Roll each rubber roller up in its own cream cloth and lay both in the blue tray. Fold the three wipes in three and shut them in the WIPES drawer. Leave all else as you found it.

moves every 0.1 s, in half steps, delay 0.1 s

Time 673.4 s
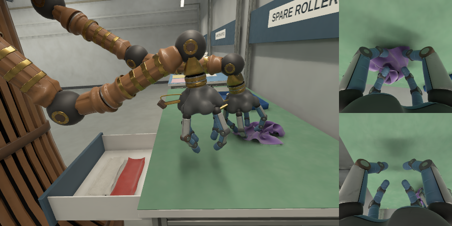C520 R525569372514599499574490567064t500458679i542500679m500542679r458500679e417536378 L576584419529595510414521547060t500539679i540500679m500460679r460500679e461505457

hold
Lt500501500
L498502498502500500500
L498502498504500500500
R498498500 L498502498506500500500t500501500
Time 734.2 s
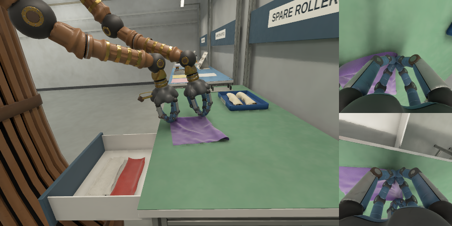C520 R494581453514598514554481582002t500490676i510500676m501512676r488498677e405472387 L538580465526597499553486583005t500513679i511499678m499488678r490501677e429467492

Re498522500 L496496498e498520508
Re496530498 Le497526510
R498496498e496536496 Le497532510
Re496540496 Le497536510
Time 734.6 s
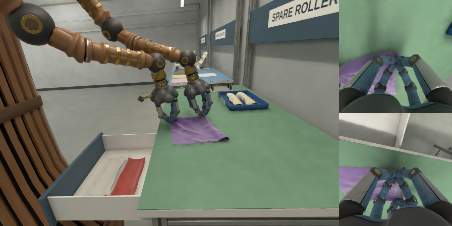C520 R494581453514598514554481582002t500490676i510500676m501512676r488498677e403477387 L538580465526597499553486584005t500513679i511499678m499488678r490501677e427472494

Re498540498 Lt500493496i491501495m501509495r507499496e499538510
Re498540500 Lt500492495i489501494m501511494r509499495e498538508
Re500540500 Lt500490495i487501493m501513493r511499494e500538508
Re502536500 L498498500t500489493i486501491m500515491r513499492e500534508
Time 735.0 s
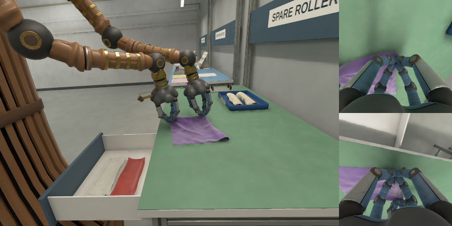C520 R494581453514598514554481582002t500490676i510500676m501512676r488498677e401487385 L538580465526597499553486583005t500513679i511499678m500489678r490501677e424481497

Re502532502 Lt500488493i484501490m500517490r515499491e502528506
R498500498e504524504 Lt500490494i487501492m500513492r511499493e504522504
Re504518504 L498500498t500495497i493501496m500508496r505499497e506516504
Le508508502
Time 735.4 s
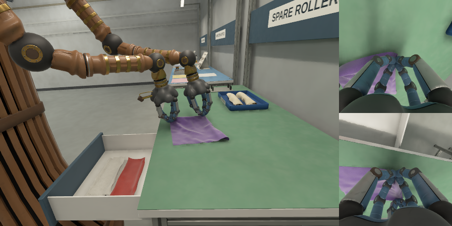C520 R494581453514598514554480582002t500490676i510500676m501512676r488498677e399495384 L538580465526597499553486583004t500512678i510499678m500489678r491501677e423489498

hold
hold
hold
hold
R498496498500500502500 L498502498500500504500
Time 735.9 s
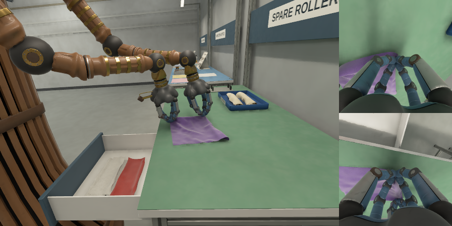C520 R494581453514598514554481582002t500490676i510500676m501512676r488498677e399497384 L538580465526597499553486583005t500513679i510500678m499488678r490501677e423490499

R498492498498502502500 L500504498501500510500
R500488498498502504500 L500506500501500512500
R500488498496502504500 L500504498501500510500
R500486498496502504500 L500504498501500510500
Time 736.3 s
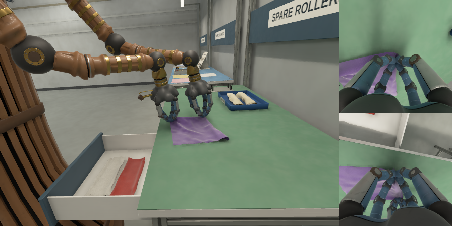C520 R494580453512598513555482582002t500490676i510500676m501512676r488498677e400496385 L538581466520598500554489583005t500513679i510500678m499488678r490501677e427488498

R498486500496502506500 L500502498501500510500
R498488498496502506500 L498502500501500510500t500493497i492500496m501509495r507499496
R498490496494502506500 L498502500501500510500t500494497i493500496m501508496r506499497
R498492498494502506500 L500500498501500510500
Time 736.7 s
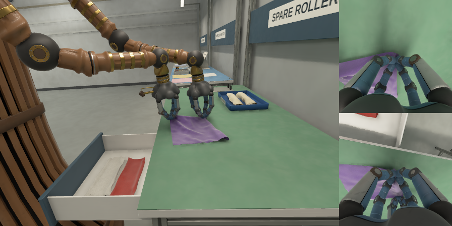C520 R495578453509599510557487581002t500490676i510500676m501512676r488498677e403494387 L538583466513599500555493583005t500513679i510500678m499488678r490501677e433484496

R500494500496502506500 L500500498501500510500
R498500496496504506500 L500498498500500508500t500497498i496500498m500506497r504500498
R500500496496504506500 L498498498500500506500t500500499i502500500m500500499r498500500
R500504496494502506500 L498498498500500504500t500504500i507500501m500496500r494500501
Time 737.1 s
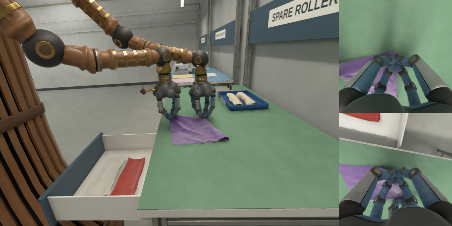C520 R495577453504600506559493580002t500490676i510500676m501512676r488498677e406492390 L539583466506600500555497584005t500513679i510500677m500488679r490500677e439480494

R498506494494502506500 L498496500500500504500t500502500i505500501
R498508494496502506500 L498498498500500506500t500505500i508500501m500494500r492500501
R500512492496502506500 L498498496500500506500t500503500i504500501m500496500r496500501
R501514490496502506500 Lt500507500i507500500m500493500r493500500
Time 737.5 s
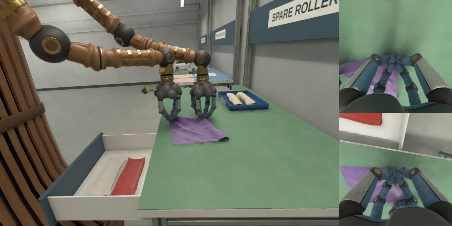C520 R495578452500600503561498580002t500490676i510500676m501512676r488498677e410489392 L539583466502600500555499584011t500516679i515500678m500485678r485500678e442478492

R502512492496504506500 Lt500503500i503500500m500497500r497500500
R498512494 L498496500t500507500i507500500m500493500r493500500
R498512494 Lt500503501i503500501m500497501r497500501
R498512492498500500500 L498494498t500507500i507500500m500493500r493500500
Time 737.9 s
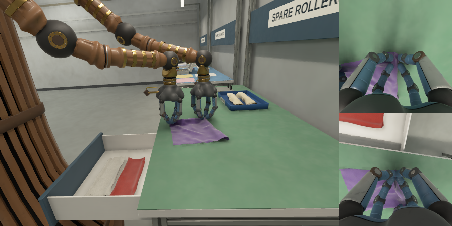C520 R495582451495600500562503578002t500490676i510500676m501512676r488498677e414486394 L539583465500600500555500584023t500521679i521500678m500479678r479500678e443477492

R498512492 L498494498t500502500i503500500m500497500r497500500
R498510494 L500494498t500506500i507500500m500493500r492500500
R498508494 L500494498
Lt500504500
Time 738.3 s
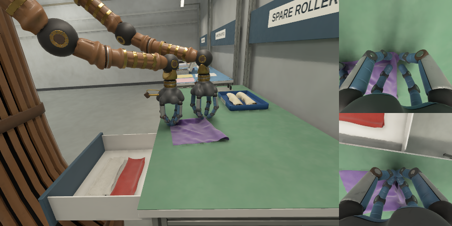C520 R495585450495600499562504578002t500490676i511500676m501511676r488499677e415485395 L539583465500600500555500584035t500528679i527500679m500473678r473500678e444477491

R498500496
Li501500500
hold
hold
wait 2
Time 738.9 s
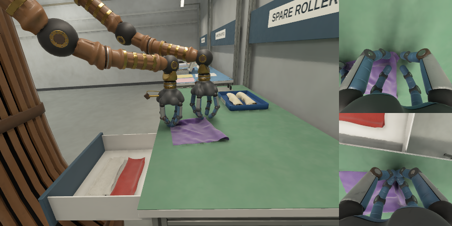C520 R495586449495600499562504578002t500490676i511500676m501511676r488499677e415485394 L540583465500600500555500584043t500532679i531500679m500469679r468500679e444477491

L496496496
hold
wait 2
Rt500506496i490500494m499488493r511501493 L498492498500498500500
R498498498502500500500t500505497i491500495m499490494r510501494 L500486498
